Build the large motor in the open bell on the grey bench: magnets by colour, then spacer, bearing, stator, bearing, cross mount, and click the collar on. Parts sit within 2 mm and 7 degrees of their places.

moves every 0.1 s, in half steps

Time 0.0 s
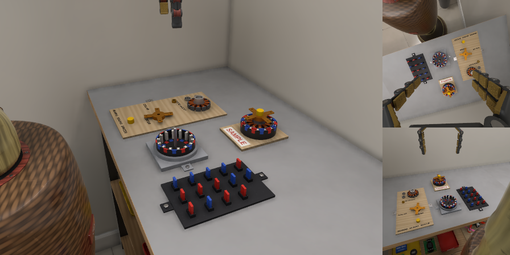C530 R488536431500600500484500599132e416423368

R498496498500500500460
R504498492500506500460
R513502484500516500460
R533518467500536500500
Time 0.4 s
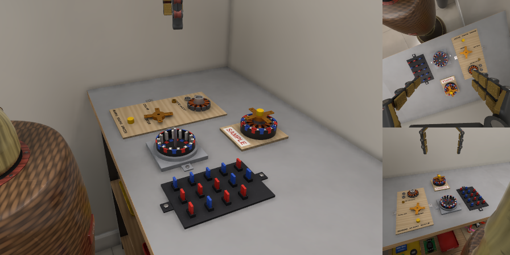C530 R489537430500600500489500599131e416423368

R558542448500560500460
R574562435500576500460
R582570431500582498460
R581572429500582498460
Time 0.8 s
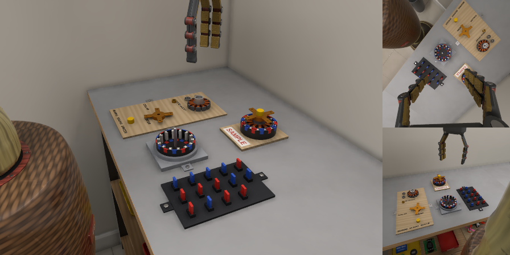C530 R506550417499600500544500590095e426426371

R581572429500584498460
R579572429498582498460
R576572433498578498460
R560572446498562496460
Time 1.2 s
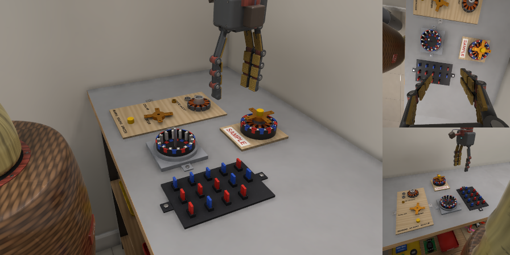C530 R520564405498600500582501558079e443431373

R535572467500538496460
R513570484500518496460
R502570494500506496460
R500572498500500498462
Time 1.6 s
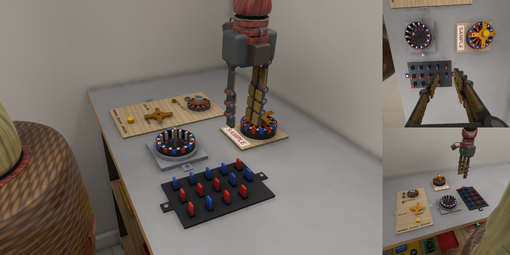C530 R525581400500600500591500541039e453437375

R500572500
R500570498
R498568498
R496556496
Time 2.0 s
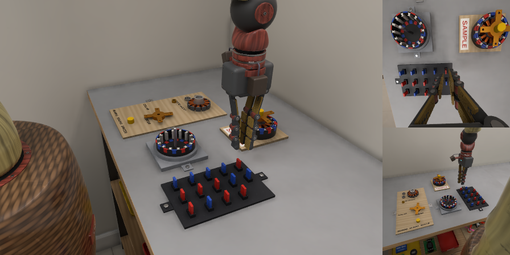C530 R526596400499600500591500542014e462444378

R496538498
R498518498
R498506498
hold
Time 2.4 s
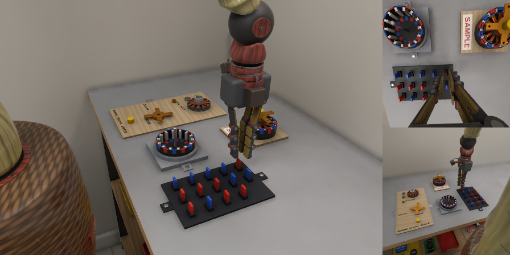C530 R525601400500600500591500542014e465447379

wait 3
R498494496
R498492496
hold
hold
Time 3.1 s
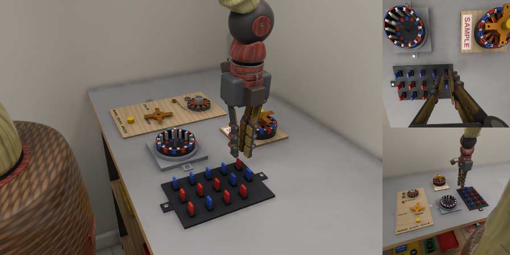C530 R525600400500600501591500542014e464447379

hold
hold
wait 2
R498510496
R498522496
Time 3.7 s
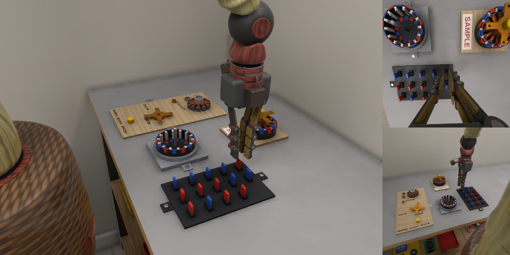C530 R525602400500600501591500542014e465447379

R498526496498500500500
R500518498
R498510498
R498504498500500498486
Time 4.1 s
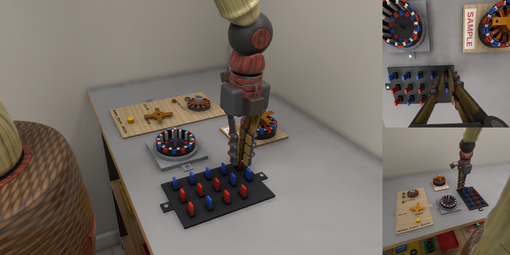C530 R525606400500600499591500542014e468450380

hold
hold
hold
hold
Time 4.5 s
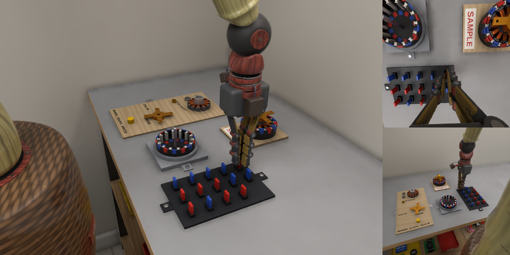C530 R525606400501600499591500542005e468450380

hold
hold
hold
R498494498
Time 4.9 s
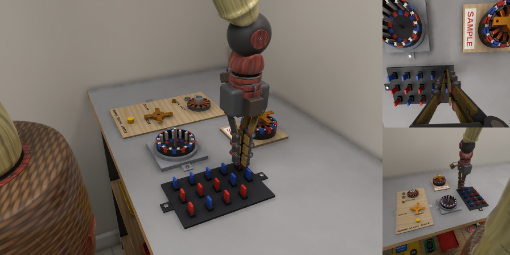C530 R525606400501600499591500542004e468450380

R496480498
R492460500502494500500
R476440505500470500500
R456432510500442500500
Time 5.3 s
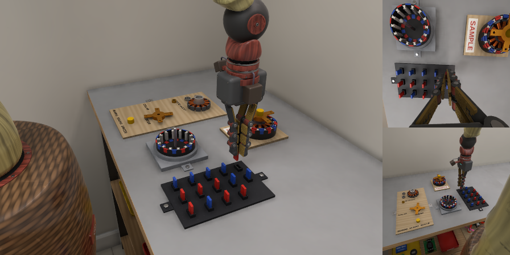C530 R522598401501600500584499554004e463446379

R439450516498420502500
R429476519498408502500
R427496521498402502500
R427498521500402502500
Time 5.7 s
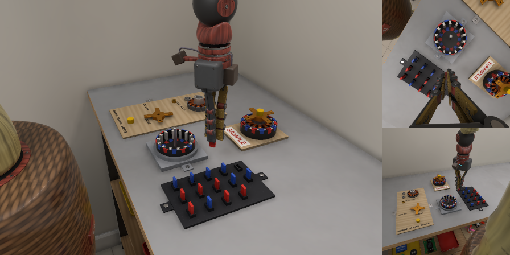C530 R508593405501600499534501594004e451440379

R427498519500402502500
R427496519500404502500
R435496516498414502500
R446498512498430502500
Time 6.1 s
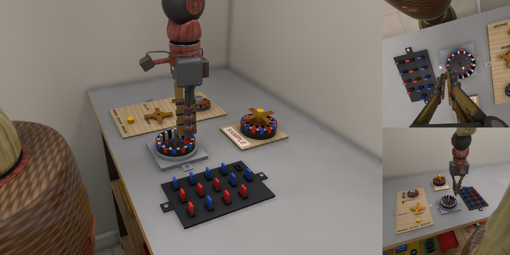C530 R494593409502600498471502596004e443437380

R470508507500458502500
R488516500
R498512498500496502500
hold
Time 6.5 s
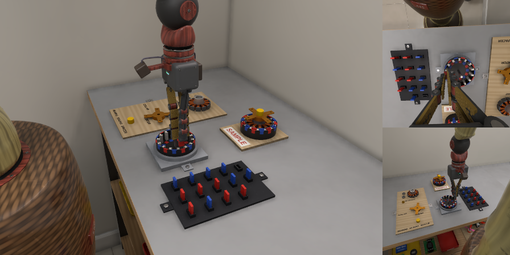C530 R492596410500600498458502591004e444438382

hold
hold
hold
hold
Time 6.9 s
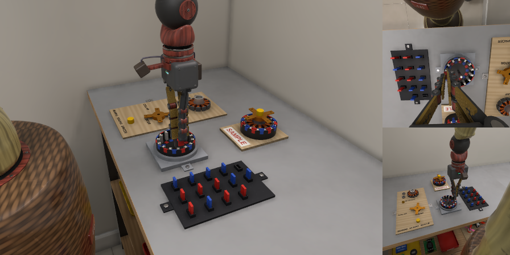C530 R492595410501600498458502591004e443437382

hold
hold
R500500496504502500500
R502504494
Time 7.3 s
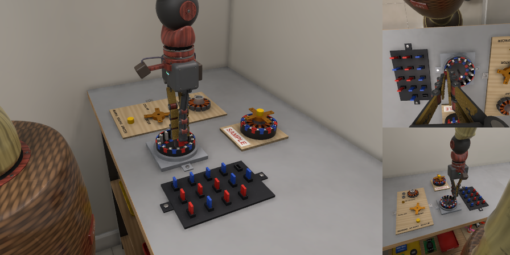C530 R492596410501600499459501591004e444437382

R502504494504500500500
R500502498
R498504500
R496510498
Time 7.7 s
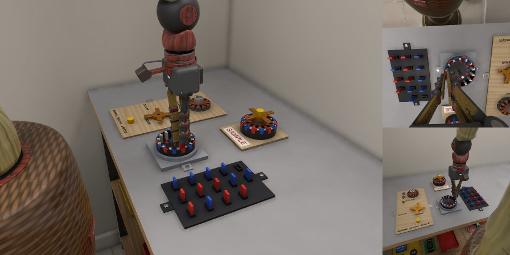C530 R492598410500600500459500591004e445438382

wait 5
R498500498
hold
hold
hold
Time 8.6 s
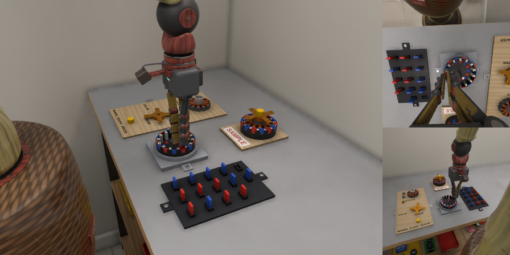C530 R492598410501600501459500591004e445439382

R498506496
R498512496
R498514496
R498512498500500500510
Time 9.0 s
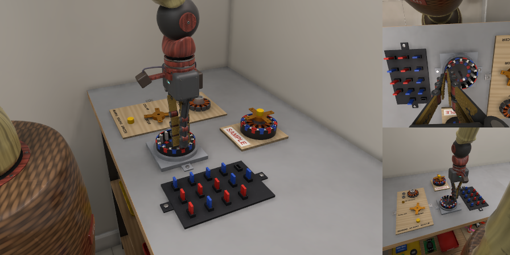C530 R492600410501600501459500591004e447440383

R498508498500500500508
hold
hold
hold
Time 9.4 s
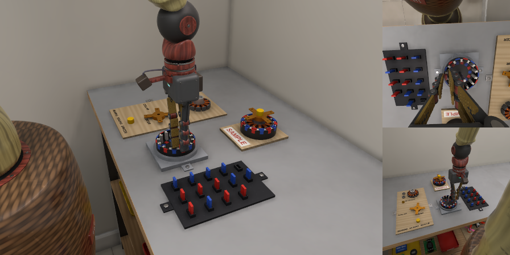C530 R492602410500600501459500591014e448441383

hold
R498494498
R498484498
R496476500
R494478504
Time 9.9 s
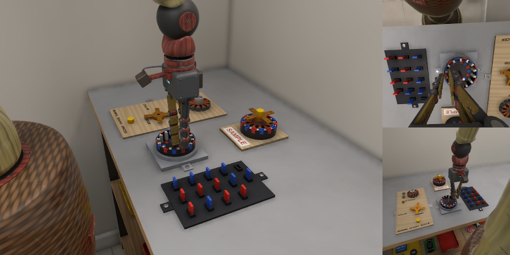C530 R492600410501600501459500591014e446439382

R492488506
R494502508
R496512504
R496520500
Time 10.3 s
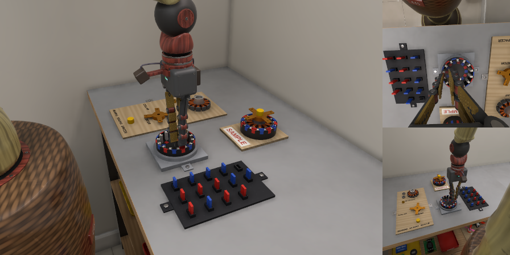C530 R491599412501600500459500591014e446439383

R496522496
R496518496
hold
hold
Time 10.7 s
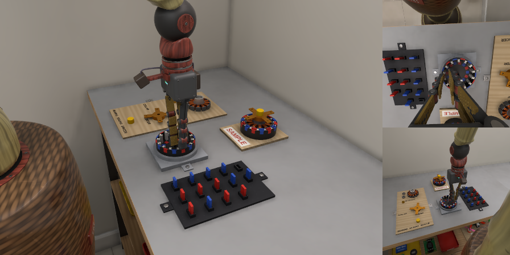C530 R491601411501600500459500591014e447440384

hold
R496490500
R496470500
R500446498502496502500
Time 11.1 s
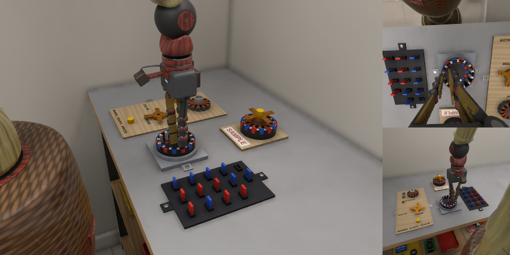C530 R491599412501600500459500591014e445439383

R500438488500488502500
R503454474500462500500
R509480462500434500500
R512496454500416500500
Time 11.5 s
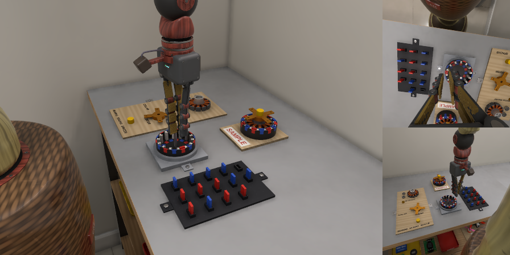C530 R492591407500600501437500578014e440435378

R514498451500408500500
R512498450500406500500
R510498448500404500500
R510502448500404498500
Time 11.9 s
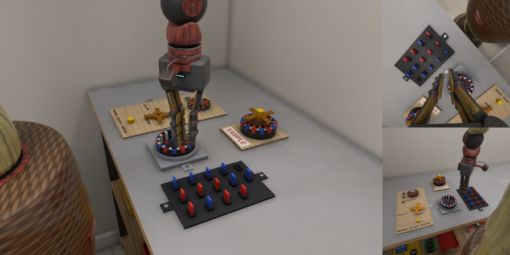C530 R495591398499600501403499523014e441435373

R512510450500406498500
R510532456498418498500e540516497
R509550464498434498500e554526504
R505552478498460500500e552528508
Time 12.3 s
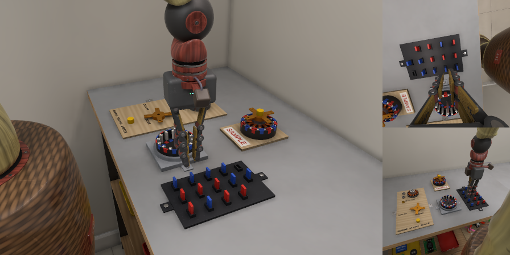C530 R498597389500600501406500466014e448437372

R500538490e536526509
R498518496500496498500e518514507
Re508506504
hold
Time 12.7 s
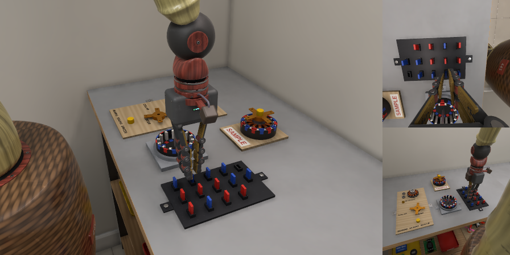C530 R498603388500600501409500458014e452440373

hold
hold
hold
hold
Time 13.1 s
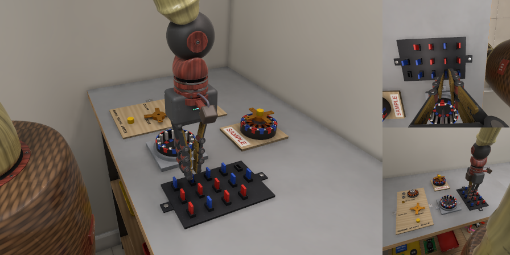C530 R498603387500600500409500459014e452440373

hold
R498506498
R500516500
R500516500
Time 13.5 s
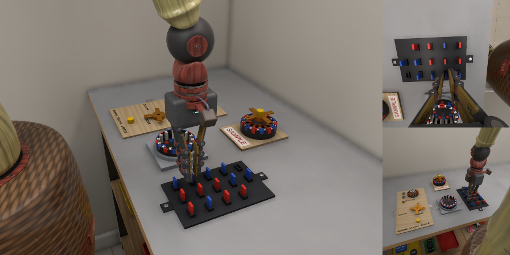C530 R498605388500600500409500459014e453441373

R502506500500500500486
hold
hold
R496498496
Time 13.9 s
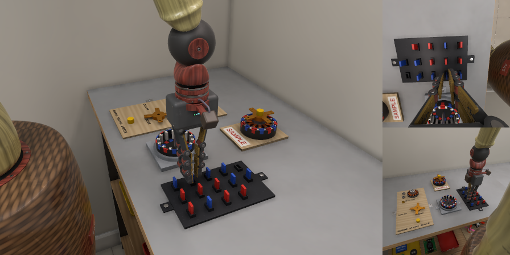C530 R498606388500600500409500459014e454442374

hold
hold
hold
hold
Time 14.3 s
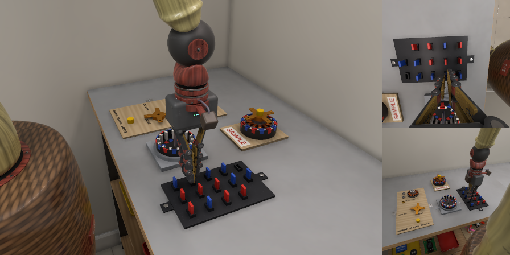C530 R498606388500600500409500459004e454442374

hold
hold
R498494498
R498482500500498500500
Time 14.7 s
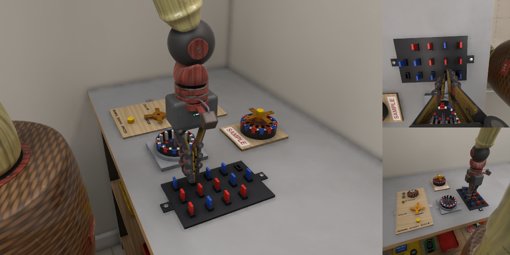C530 R498606388500600500409500458004e454442373

R496464504500492500500
R489444516500472500500
R481434533502446500500
R474450547502424500500
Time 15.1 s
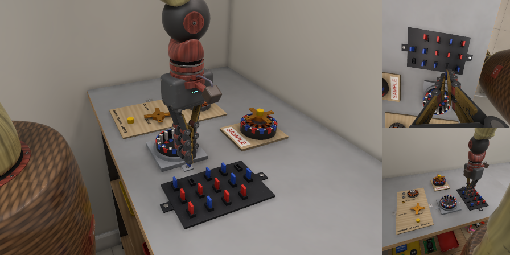C530 R496596391500600500419500441004e446437373

R470476555502414500500
R468494559502408500500
R472498557504410500500
R474498547504422500500
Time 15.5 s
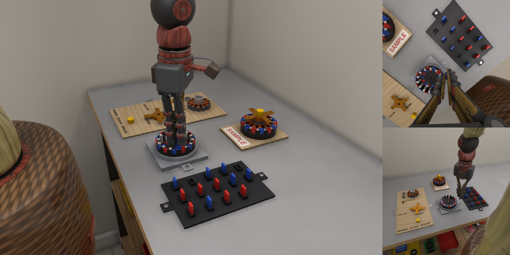C530 R490594405500600501476501403004e441435377

R479498537502440500500
R487506520502464500500
R494514506
R498512498
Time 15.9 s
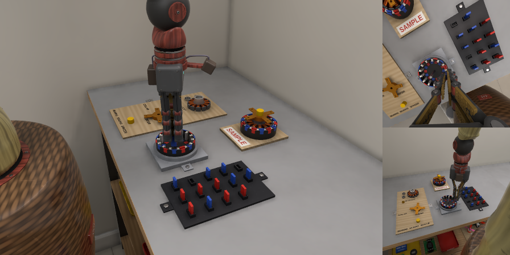C530 R487595409500600501498501400004e441436380

hold
hold
hold
hold
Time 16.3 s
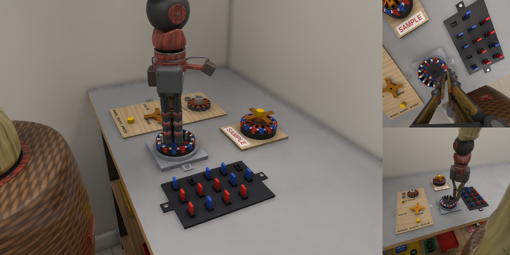C530 R487596409500600502498502400004e441436380

hold
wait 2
R500500498498500500500
R500504498496500500500
R498510498
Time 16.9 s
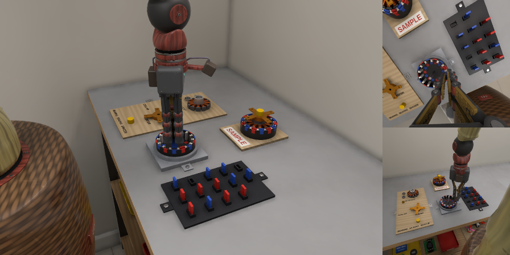C530 R488597409500600500497500400004e442437381

R498512498
hold
hold
hold
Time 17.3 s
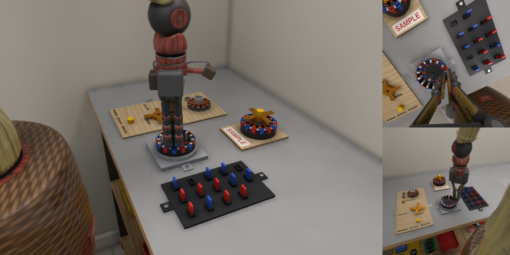C530 R487599409499600500497500400004e443438382

R498504498
R498510498
R498514498
R498512498500500500510
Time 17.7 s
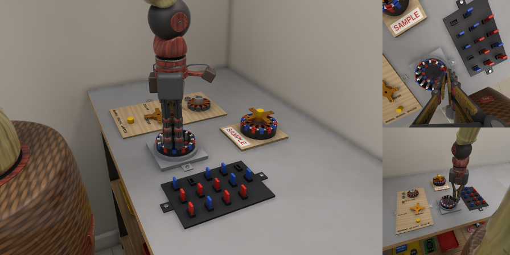C530 R487600409500600500497500400004e444439382

R498508498500500500508
hold
hold
hold
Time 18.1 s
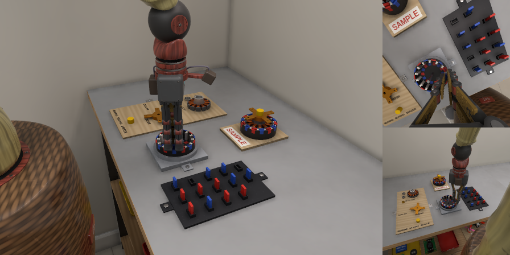C530 R487601409499600499498499400010e445440383

hold
R500494498
R498484496
R498474492
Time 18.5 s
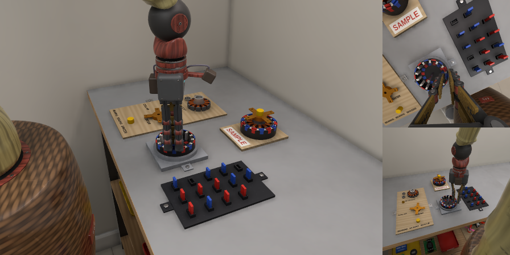C530 R487600409500600500497500400014e445439383

R498476488
R497488484
R499502486
R500512490
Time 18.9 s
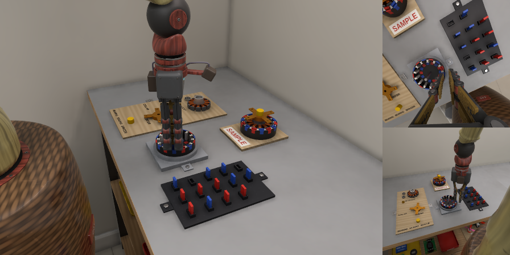C530 R487599406500600500497500400014e443438380

R498520494
R496524496
R496520496500500498500
hold
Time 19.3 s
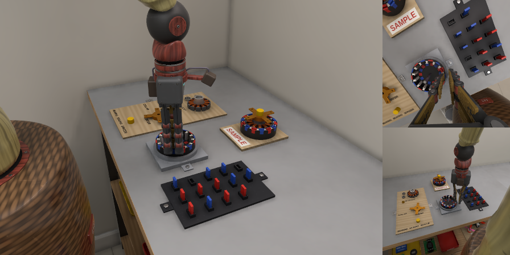C530 R488601407501600500498500400014e445439381

hold
hold
R496494492
R499480486498506502500
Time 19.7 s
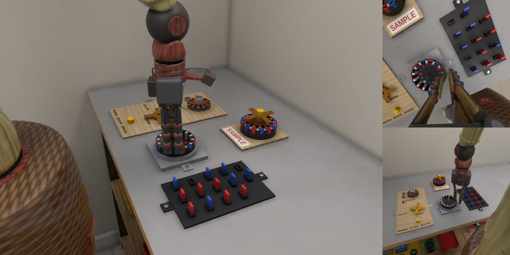C530 R487601406500600500497500400014e445439381

R513476470498530500500
R524482451500556500500
R534492433500576500500
R539496423500588500500
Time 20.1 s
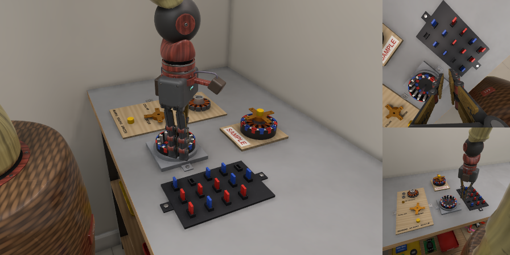C530 R493598395500600501457500410014e445437376

R543498418498592500500
R541498420498590500500
R536500433498578498500
R526506449498560498500
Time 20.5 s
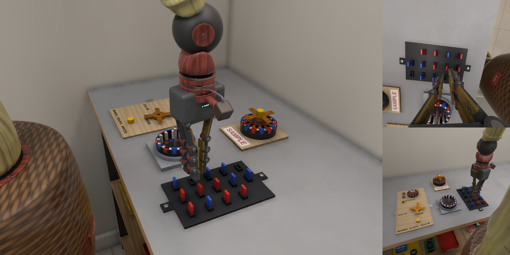C530 R501598382499600501417500445014e449438369

R513516470498534498500
R504524488498514500500
R500516498
hold
